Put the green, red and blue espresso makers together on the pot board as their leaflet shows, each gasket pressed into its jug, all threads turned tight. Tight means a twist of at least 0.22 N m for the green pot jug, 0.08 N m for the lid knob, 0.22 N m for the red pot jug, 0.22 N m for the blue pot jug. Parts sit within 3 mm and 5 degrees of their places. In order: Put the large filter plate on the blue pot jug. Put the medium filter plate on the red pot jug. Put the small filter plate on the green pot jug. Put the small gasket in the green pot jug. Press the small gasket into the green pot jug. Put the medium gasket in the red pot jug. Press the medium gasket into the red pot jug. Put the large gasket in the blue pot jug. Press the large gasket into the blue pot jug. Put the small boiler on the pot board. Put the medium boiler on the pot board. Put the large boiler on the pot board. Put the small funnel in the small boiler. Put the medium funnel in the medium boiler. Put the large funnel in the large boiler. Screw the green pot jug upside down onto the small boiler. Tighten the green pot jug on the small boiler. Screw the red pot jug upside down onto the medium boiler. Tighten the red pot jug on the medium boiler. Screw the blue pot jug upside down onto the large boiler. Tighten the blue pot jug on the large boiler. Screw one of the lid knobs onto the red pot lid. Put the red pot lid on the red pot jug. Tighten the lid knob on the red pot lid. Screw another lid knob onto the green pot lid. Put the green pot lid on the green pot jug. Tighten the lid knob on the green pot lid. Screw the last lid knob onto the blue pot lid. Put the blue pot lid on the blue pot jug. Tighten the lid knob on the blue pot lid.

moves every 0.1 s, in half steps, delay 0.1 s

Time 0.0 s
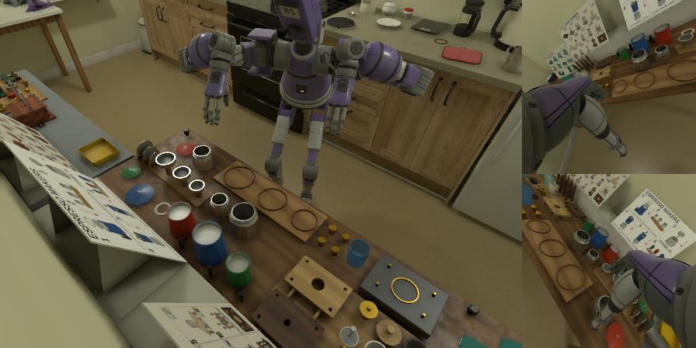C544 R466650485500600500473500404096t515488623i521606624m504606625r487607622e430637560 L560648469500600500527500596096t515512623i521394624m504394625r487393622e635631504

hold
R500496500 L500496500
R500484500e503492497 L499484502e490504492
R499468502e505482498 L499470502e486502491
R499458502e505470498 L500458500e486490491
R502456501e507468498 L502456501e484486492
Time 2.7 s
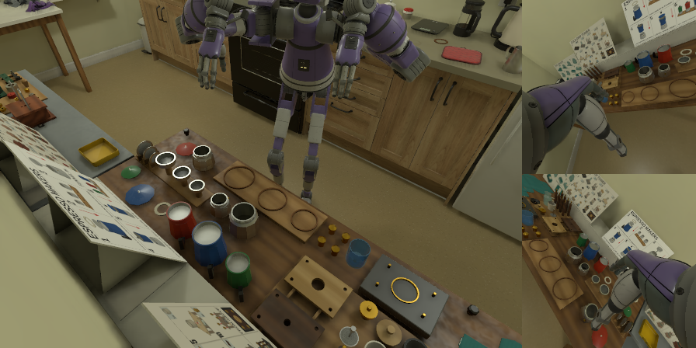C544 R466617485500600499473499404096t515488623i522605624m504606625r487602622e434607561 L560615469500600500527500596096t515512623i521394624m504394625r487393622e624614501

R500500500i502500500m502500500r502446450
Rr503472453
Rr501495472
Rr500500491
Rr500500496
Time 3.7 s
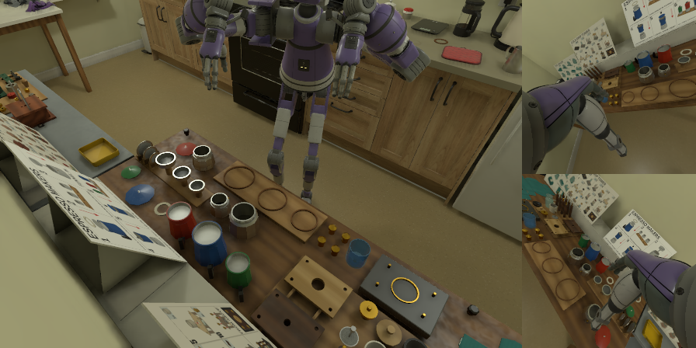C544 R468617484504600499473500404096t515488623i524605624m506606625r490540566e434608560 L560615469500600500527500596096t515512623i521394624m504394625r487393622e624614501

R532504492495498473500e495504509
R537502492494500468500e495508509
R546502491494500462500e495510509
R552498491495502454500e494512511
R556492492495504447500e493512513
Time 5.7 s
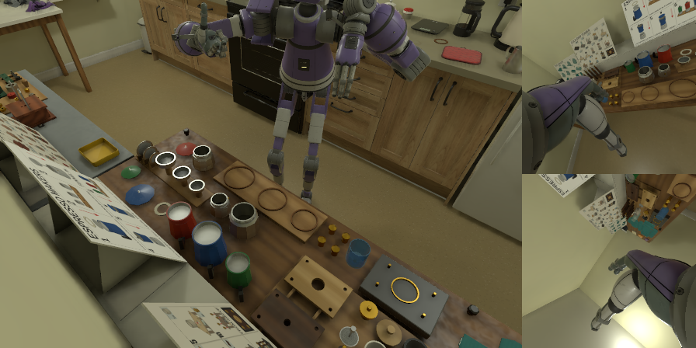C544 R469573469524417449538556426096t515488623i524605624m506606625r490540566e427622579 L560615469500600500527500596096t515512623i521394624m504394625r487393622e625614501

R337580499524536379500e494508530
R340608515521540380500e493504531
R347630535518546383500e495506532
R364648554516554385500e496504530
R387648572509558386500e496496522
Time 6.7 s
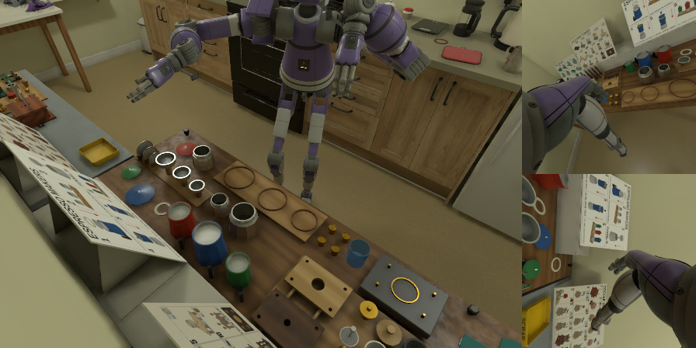C544 R398635493414551493495479402096t515488623i524605624m506606625r490540566e424622592 L560615469500600500527500596096t515512623i521394624m504394625r487393622e625614501

R481534548470560442500e499492504
R488530547470560447500e499494502
R492524542474558455500e499492504
R495520538476556460500e499492497
R497516537477554464500e499490504
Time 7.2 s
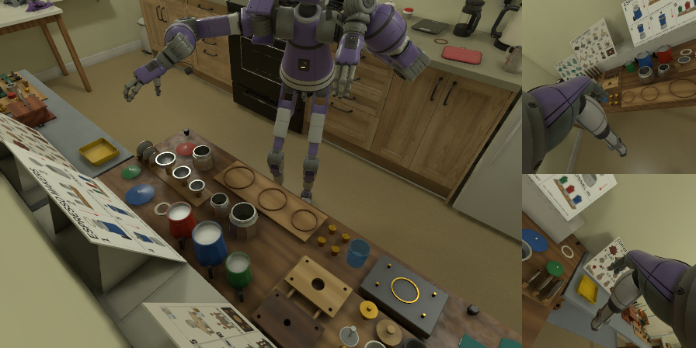C544 R394647508460591510428475436096t515488623i524605624m506606625r490540566e424620594 L560615469500600500527500596096t515512623i521394624m504394625r487393622e625614501

R500514536479552469500
R501510534483548475500
R502508530487544478500
R501506526490538481500e499494502
R503506522491534484500e499492502
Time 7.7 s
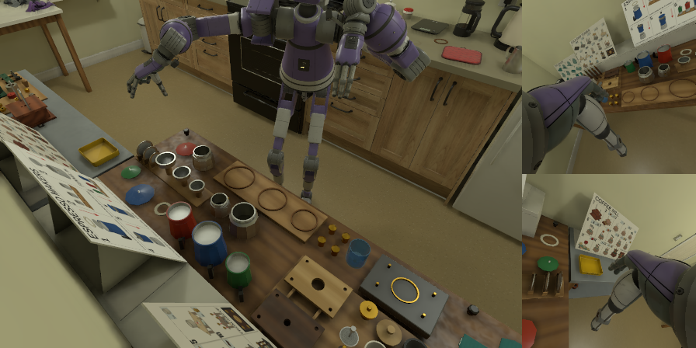C544 R396650516487599506404488476096t515488623i524605624m506606625r490540566e424619595 L560615469500600500527500596096t515512623i521394624m504394625r487393622e625614501

R502502518491530488500e500496500
R501502515494524492500e500498500
R502502513496518492500e500498500
R501500509498512495500e500500500
R501500504499508497500e500500500
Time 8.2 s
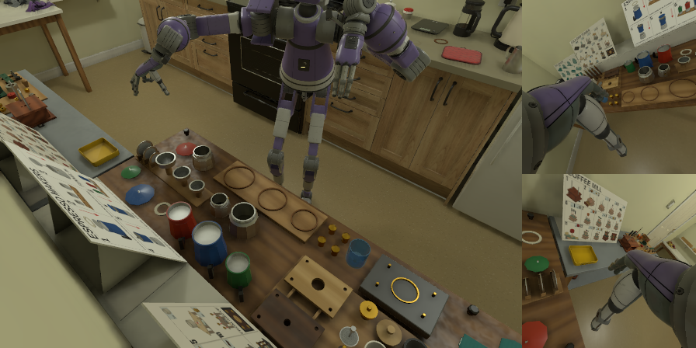C544 R397651521499600500400499503096t515488623i524605624m506606625r490540566e424617595 L560615469500600500527500596096t515512623i521394624m504394625r487393622e625614501

hold
hold
R500534500t500504501i500493501m500496500 L538512501e550496522
R500570500t500510501i500487501m500490500 L576526502e595492549
R504580501t500511501i500486501m500488500 L595532502e601500562
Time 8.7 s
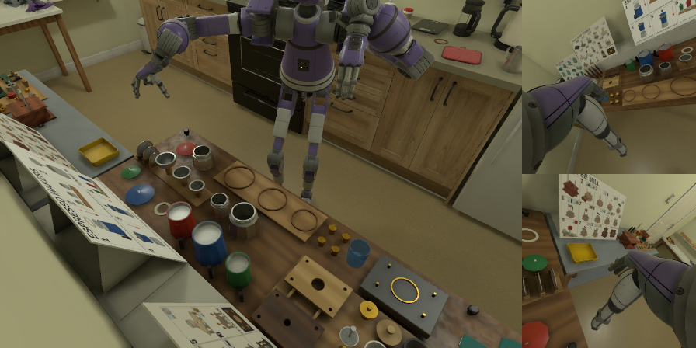C544 R396654522500600500400500506096t515489623i524604625m506606625r490540566e424618595 L562616469500600500527500596096t515512623i521394624m504394625r488393622e629614503

R501576503500502500500t500513500i500489500m500488500 L593532501e586510562
R499566502t500512500i500489500m500488500 L591534501e581512569
R500544500500500500500t500513500i500489500m500488500 L587532501501500498500
R500522500t500514500i500489500m500488500 L589530502
Rt500512500i500488500m500488500 L585530500
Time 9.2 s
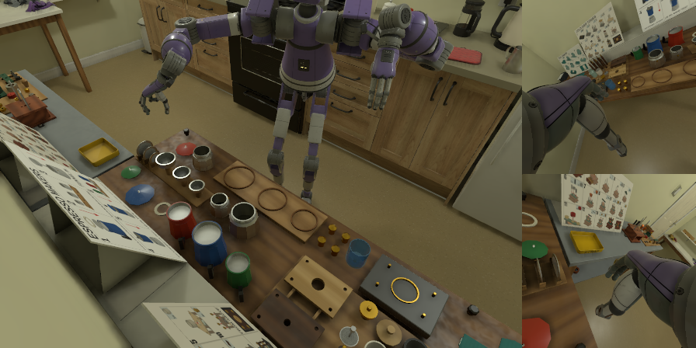C544 R397673522500600500400500507058t515510624i524581626m506585625r490540566e424622596 L590626470500600500527500596096t515512623i521394624m504394625r487393622e653615521

Rt500510500i500488500m500488500 L570524501
Rt500509500i500487500m500488500 L551518501
Rt500509500m500488500 L525508501
Rt500510500i500494500m500493500 L509502499
Rt500508500i500496500m500495500
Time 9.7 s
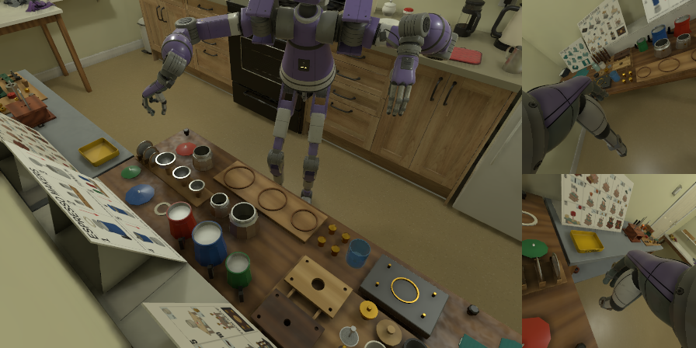C544 R397673522500600500400500506025t515525624i524564626m506566626r490540566e424622596 L604631470500600500527500596096t515512623i521394624m504394625r487393622e664613537

Rt500504500m500496500
Rt500500499i500498499m500498499
Rt500507498i499496498m500495498r500500498
Rt500502500i500501500m500499500r500500499 B502502498
Ri500501501m500500501r501500500 B506505495
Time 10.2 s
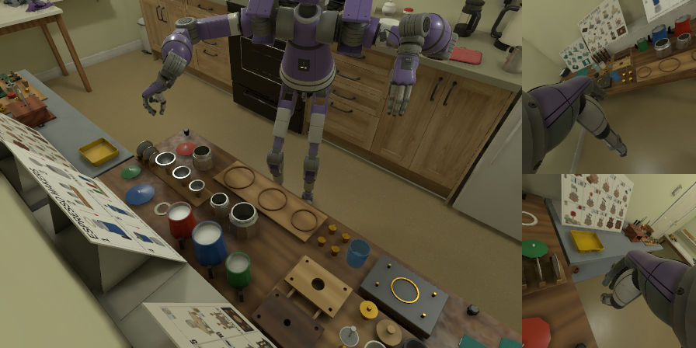C544 R397673522500600500400500506014t515531624i524560625m506561625r490540566e424622596 L604631470500600500527500596096t515512623i521394624m504394625r487393622e664613537

Ri500502501r500500501 B512508491
R501500496 B517512487
B521516483
B524519480
B528521477
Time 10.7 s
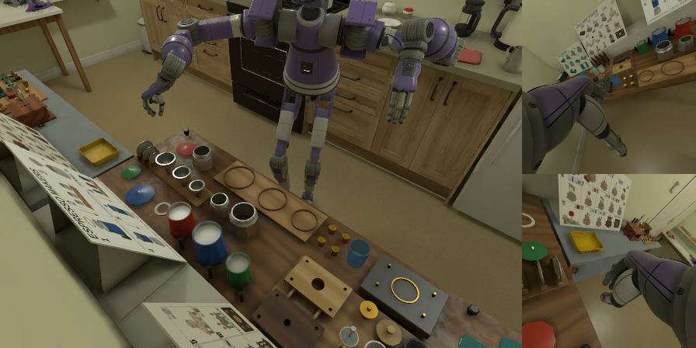C544 R397673520500600500401500511013t515533624i523561625m506561625r490540566e427622593 L601631458500600500531500595096t515512623i521394624m504394625r487393622e664613524

B532523474
B536526472
B539528469
B542530466
B545532464
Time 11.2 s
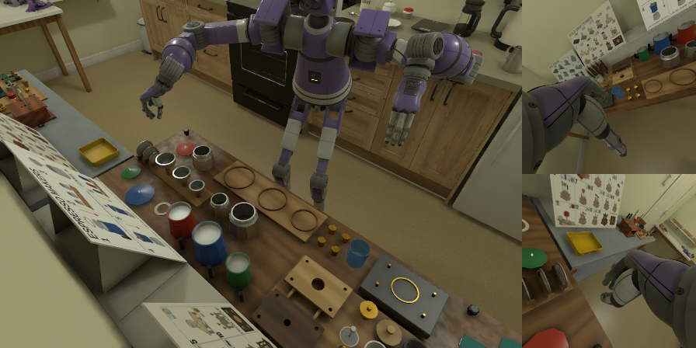C544 R397673514500600500402500522013t515533624i523561625m506561625r490540566e434622585 L593631431500600500541500591096t515512623i521394624m504394625r487393622e663613491

B548534462
B548535462
B550536460
B550536460
B551536459
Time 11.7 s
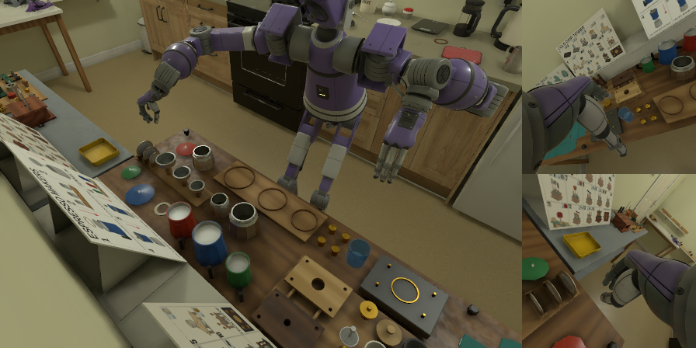C544 R395673507500600500407500536013t515533624i523561625m506561625r490540566e443622571 L578631395500600500554500584096t515512623i521394624m504394625r487393622e655613446

B551536459
B551536459
B549536461
B549535462
B547533463
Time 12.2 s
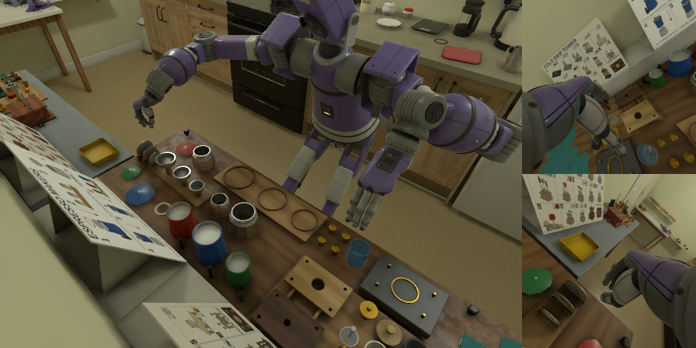C544 R393673500500600500413500550013t515533624i523561625m506561625r490540566e450622556 L556631362500600500567500575096t515512623i521394624m504394625r487393622e640613400

B544532465
B540530467
B538527469
B535525472
B531523476
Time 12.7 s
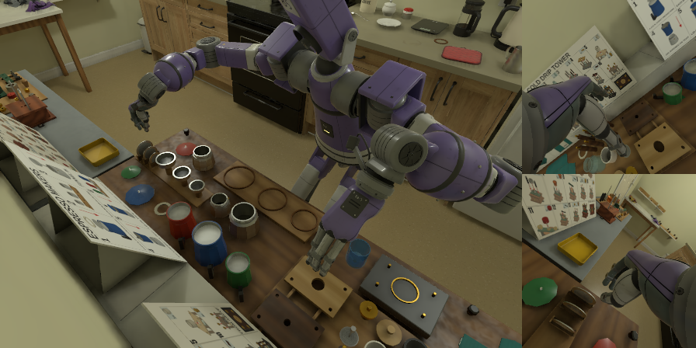C544 R390673495500600500421500561013t515533624i523561625m506561625r490540566e454622543 L534631336500600500576500565096t515512623i521394624m504394625r487393622e622613362

B527520478
B523517481
B518514485
B515511488
B510507492
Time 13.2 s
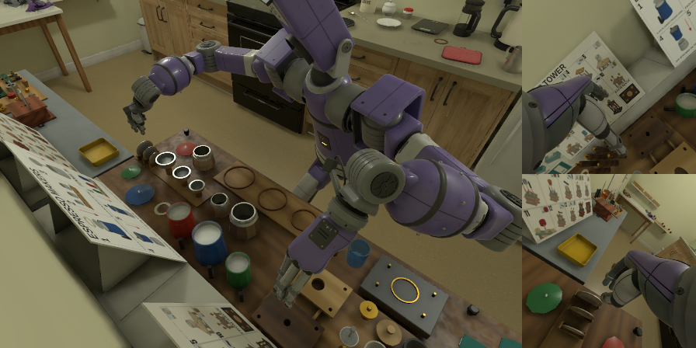C544 R388673491500600500425500566013t515533624i523561625m506561625r490540566e455622534 L519631323500600500580500560096t515512623i521394624m504394625r487393622e608613340

B505504496
hold
hold
hold
hold
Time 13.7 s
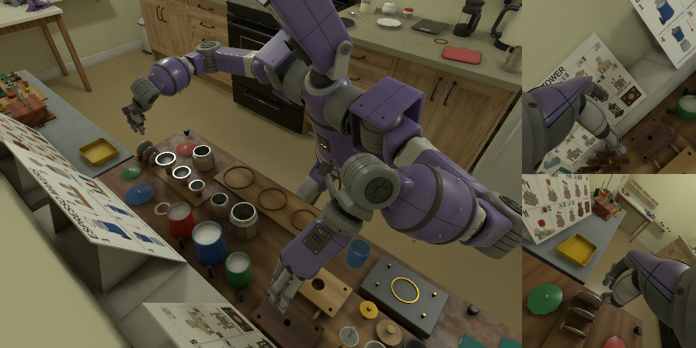C544 R388673491500600500426500567013t515533624i523561625m506561625r490540566e455622532 L517631321500600500581500559096t515512623i521394624m504394625r487393622e606613336

hold
R497500497
R496500494
hold
R499500497
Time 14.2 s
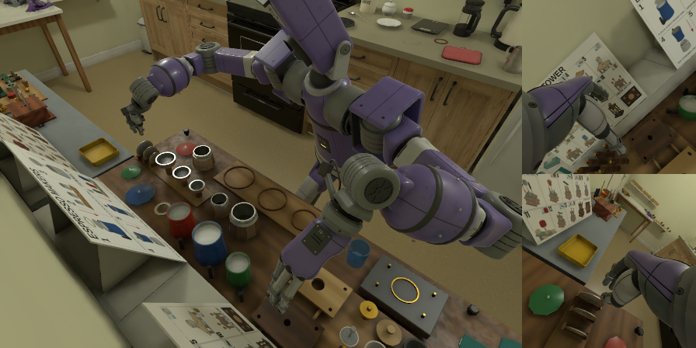C544 R387673490500600500426500567013t515533624i523561625m506561625r490540566e455622532 L517631321500600500581500559096t515512623i521394624m504394625r487393622e606613336

hold
hold
hold
R500528500500498500500
R500554500
R500558500
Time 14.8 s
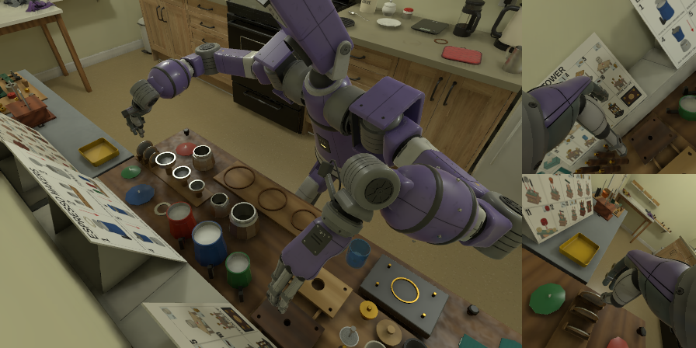C544 R387677490500600500425500566013t515533624i523561625m506561625r490540566e455623531 L517631321500600500581500559096t515512623i521394624m504394625r487393622e606613336

R500546500
R500534500
R500520500
R500508500
hold
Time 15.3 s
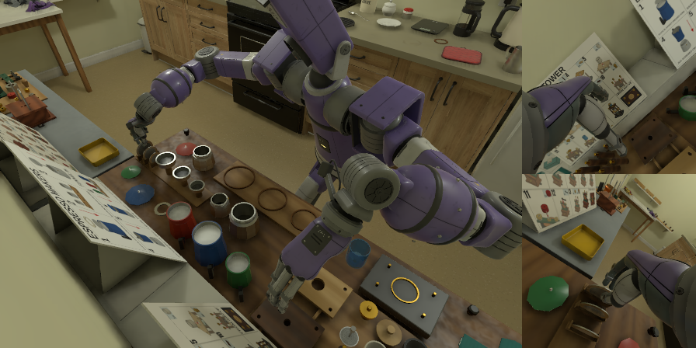C544 R387687490500600500425500567013t515533624i523561625m506561625r490540566e454626530 L517631321500600500581500559096t515512623i521394624m504394625r487393622e606613336

hold
Rt500503500i500497500m500497500
Rt500505500i500495500m500495500
Rt500505500i500495500m500495500
Rt500505500i500494500m500495500
Rt500504500i500494500m500495500
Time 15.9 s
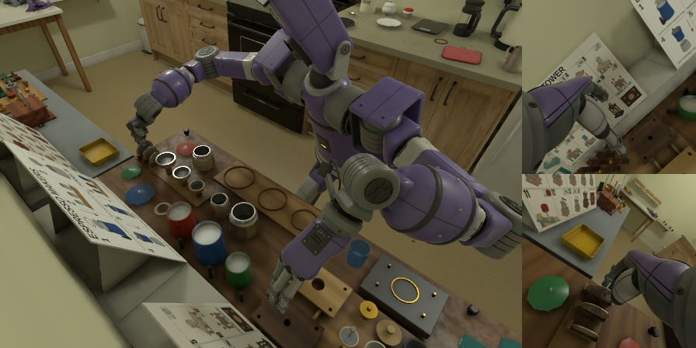C544 R387687490500600500425500567004t515537624i523556626m506556626r490540566e455626530 L517631321500600500581500559096t515512623i521394624m504394625r487393622e606613336

Rt500504500i500494500m500495500
R500496500t500501499i500498499m500499499
R500478500t500505498i499497498m500498498r500500499
R501458498t501510496i499496497m500497497r500500497
R502440494t501513496i499498498m500496498
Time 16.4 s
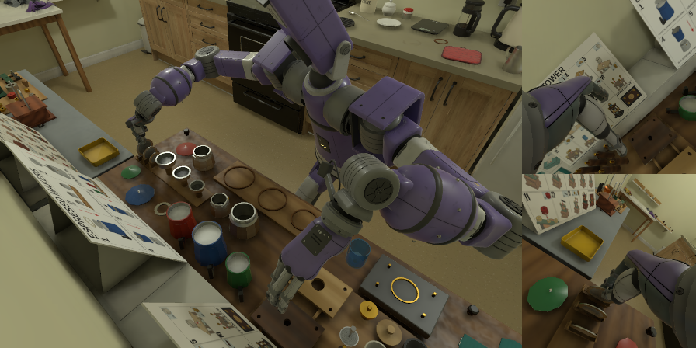C544 R387684490500600500425500567000t515538625i523550626m506552625r490540566e455626531 L517631321500600500581500559096t515512623i521394624m504394625r487393622e606613336

R508432490499498497500i499497498r500500497
R521430469496498494500m500495498r500500497
R536432447493498489500t501509497i499494498
R548448426491496484500r500500497e479492469
R555466411489496483500
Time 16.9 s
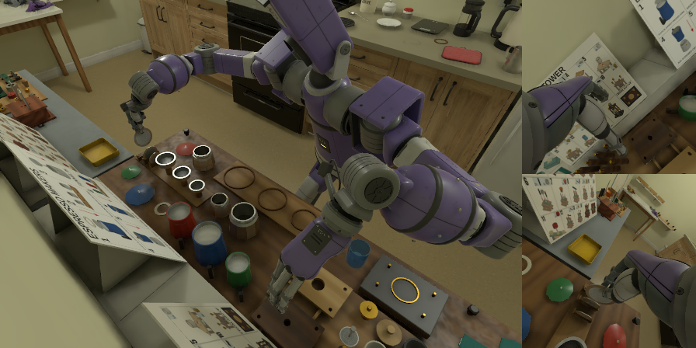C544 R393666481506600496424507565000t515541624i524553626m507553625r490540561e453622530 L517631321500600500581500559096t515512623i521394624m504394625r487393622e606613336

R558482408489496483500r500501497
R561492407488496481500
R561496405488496481500e475498451
R561498407488496481500r500501498e476480453
R561500407487496483500e478470454
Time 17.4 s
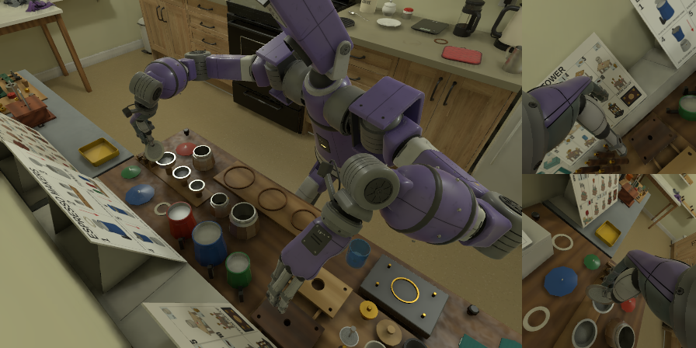C544 R410662456522597486425526560000t516540624i524552626m507553625r490541558e447623517 L517631321500600500581500559096t515512623i521394624m504394625r487393622e606613336

R561500407487494483500e481468453
R560500409487496483500m499494497r500501499e483476447
R558500408487496483500e485488441
R561502407488496481500e486500438
R561500405487496483500
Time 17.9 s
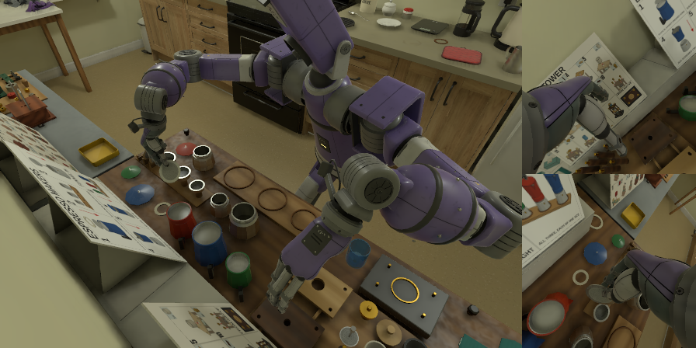C544 R428662430538589476428545553000t516540624i524552626m507553625r490543555e442617503 L517631321500600500581500559096t515512623i521394624m504394625r487393622e606613337

R560500409487496483500
R561500407485496482500
R560502409485496484500
R561500407485496484500
R561500407486498485500e507510432
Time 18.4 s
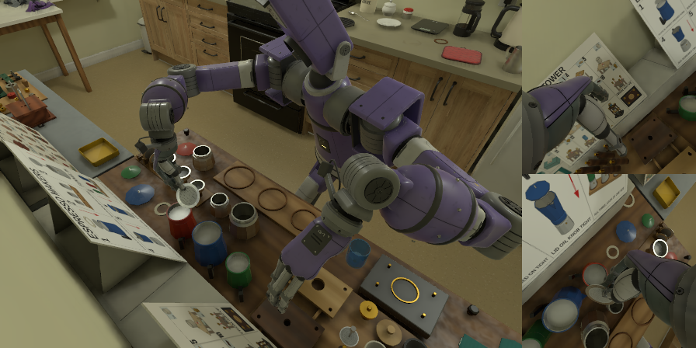C544 R443661406551580468434560545000t516540624i524552626m507552625r490543555e440620484 L517631321500600500581500559096t515512623i521394624m504394625r487393622e605614336

R559502413486498485500e510508436
R549502428488498487500
R535500449491498490500
R516498474
hold
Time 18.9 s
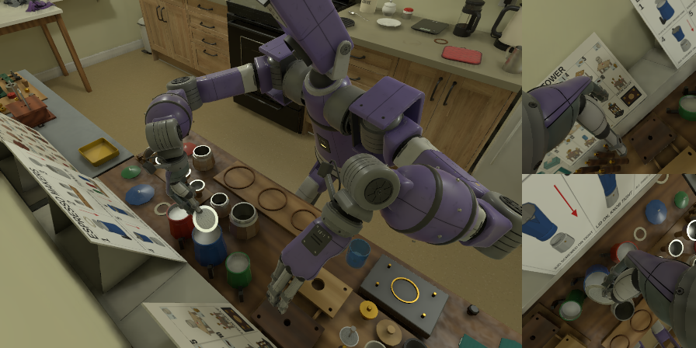C544 R458661385562569462441573536000t516540624i524552626m507552625r490543555e442623468 L517631321500600500581500559096t515512623i521394624m504394625r487393622e606613336

hold
hold
hold
R496532499498500495500
R494560500496500492500
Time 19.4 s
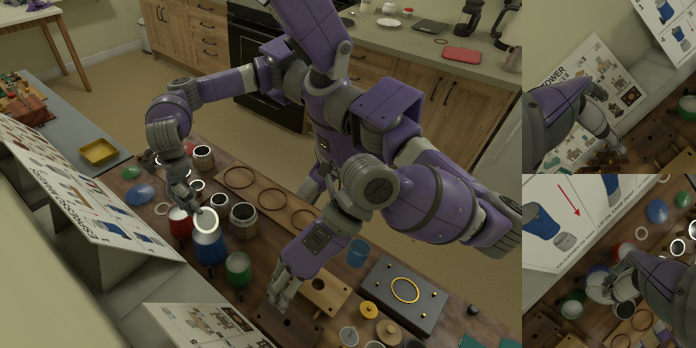C544 R458661384562568461442573536000t516540624i524552626m507552625r490543555e443623468 L517631321500600500581500559096t515512623i521394624m504394625r487393622e606613336

R496558501
R497538501
R500524500
R500514500
R500506500t502509497m499494497
